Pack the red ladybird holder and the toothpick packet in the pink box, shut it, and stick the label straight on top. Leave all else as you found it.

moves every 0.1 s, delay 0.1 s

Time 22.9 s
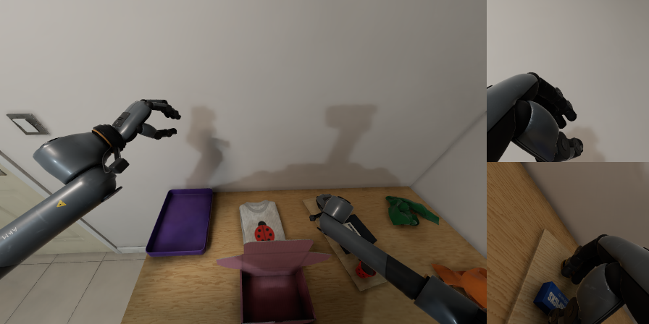C540 R594667353535594500500500600045t517515624i526577625m506577624r487540567e610602247 L450553351549555568483582445024t516474624i525433625m506433624r486432621e377580236

Rt499504500i500496500m500495500
Rt500504500i500496500m500495500
Rt500504500i500496500m500495500
Rt500505500i500496500m500495500
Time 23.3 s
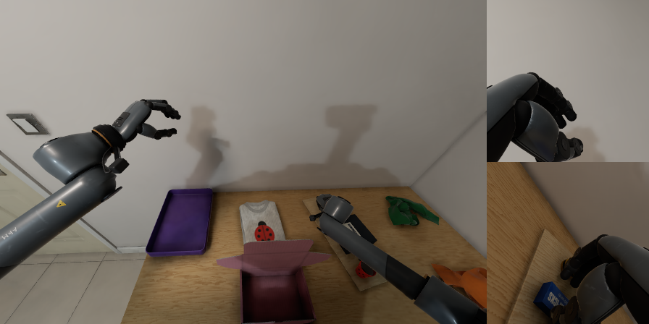C540 R594666353535594500500500600035t517520624i526572624m506571624r487540567e610602247 L450553351549555568483582445024t516474624i525433625m506433624r486432621e377580236

Rt500504500i500496500m500495500
Rt500505500i500496500m500495500
Rt500505500i500496500m500495500
Rt500505500i500496500m500495500
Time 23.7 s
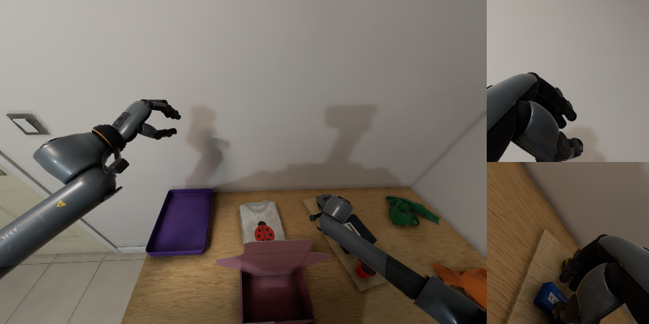C540 R594667353535594500500500600024t517525624i525567624m506565624r487540567e610602247 L450553351549555568483582445024t516474624i525433625m506433624r486432621e377580236

Rt500505500i500496500m500495500
Rt500505500i500496500m500495500
Rt500505500i500496500m500495500
Rt500505500i500496500m500495500
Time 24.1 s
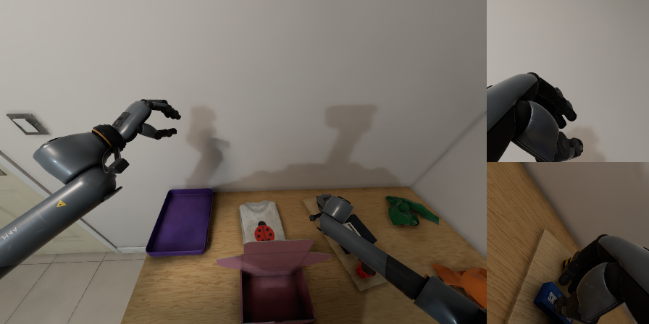C540 R594667353535594500500500600013t517531624i525562624m506559625r487540567e610602247 L450553351549555568483582445024t516474624i525433625m506433624r486432621e377580236

Rt500505500i500496500m500495500
Rt500505500i500495500m500495500
Rt500505500i500495500
Rt500505500i500495500
